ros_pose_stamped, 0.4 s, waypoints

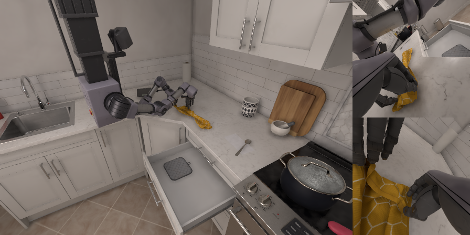R 686 -10 316, 0 0 -100, 49 87 0, 26, tips 15 26 125, 22 67 126, 5 67 125, -13 68 121, -33 69 109. L 562 42 362, 13 -22 -97, -7 97 -23, 0, tips 14 -39 126, 20 -46 124, 5 -50 127, -11 -47 122, -28 -48 109. Base. Camera -161 -1057 1052, 48 70 -53, 82 -58 -3
right_pose: {position: {x: 0.6865, y: -0.0100, z: 0.3163}, orientation: {x: -0.254, y: -0.967, z: 0.001, w: 0.001}}
right_gripper: {position: 0.0257}
right_thumb: {thumb_x: 0.0150, thumb_y: 0.0264, thumb_z: 0.1245}
right_index: {index_x: 0.0222, index_y: 0.0671, index_z: 0.1258}
right_middle: {middle_x: 0.0050, middle_y: 0.0672, middle_z: 0.1253}
right_ring: {ring_x: -0.0126, ring_y: 0.0680, ring_z: 0.1214}
right_little: {little_x: -0.0326, little_y: 0.0685, little_z: 0.1091}
left_pose: {position: {x: 0.5617, y: 0.0417, z: 0.3620}, orientation: {x: -0.041, y: 0.991, z: -0.115, w: 0.061}}
left_gripper: {position: 0.0000}
left_thumb: {thumb_x: 0.0137, thumb_y: -0.0390, thumb_z: 0.1258}
left_index: {index_x: 0.0203, index_y: -0.0461, index_z: 0.1241}
left_middle: {middle_x: 0.0050, middle_y: -0.0501, middle_z: 0.1272}
left_ring: {ring_x: -0.0107, ring_y: -0.0467, ring_z: 0.1220}
left_little: {little_x: -0.0283, little_y: -0.0481, little_z: 0.1095}
base: {forward: 0.0000, left: 0.0000, turn_left: 0.000}

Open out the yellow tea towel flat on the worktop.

right_pose: {position: {x: 0.6866, y: -0.0097, z: 0.3075}, orientation: {x: -0.255, y: -0.967, z: 0.001, w: 0.000}}
right_thumb: {thumb_x: 0.0149, thumb_y: 0.0266, thumb_z: 0.1245}
right_index: {index_x: 0.0224, index_y: 0.0670, index_z: 0.1258}
right_middle: {middle_x: 0.0050, middle_y: 0.0677, middle_z: 0.1253}
right_ring: {ring_x: -0.0128, ring_y: 0.0686, ring_z: 0.1215}
right_little: {little_x: -0.0327, little_y: 0.0683, little_z: 0.1091}
left_pose: {position: {x: 0.5616, y: 0.0418, z: 0.3620}, orientation: {x: -0.041, y: 0.991, z: -0.115, w: 0.061}}
left_thumb: {thumb_x: 0.0165, thumb_y: -0.0548, thumb_z: 0.1207}
left_index: {index_x: 0.0203, index_y: -0.0424, index_z: 0.1222}
left_middle: {middle_x: 0.0050, middle_y: -0.0435, middle_z: 0.1241}
left_ring: {ring_x: -0.0108, ring_y: -0.0466, ring_z: 0.1220}
left_little: {little_x: -0.0285, little_y: -0.0488, little_z: 0.1095}
base: {forward: 0.0000, left: 0.0001, turn_left: 0.000}
